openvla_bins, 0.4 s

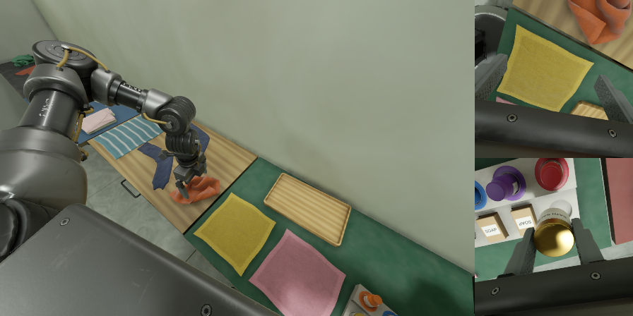R 555 555 408, 0 67 74, 70 53 -48, 44. L -154 90 666, 0 67 75, 42 -68 61, 110. Base. Head 25 48. Camera 816, 0 -67 -74

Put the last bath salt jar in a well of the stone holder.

124 172 159 128 128 128 93 128 128 128 128 128 128 255 128 128 128 128 128
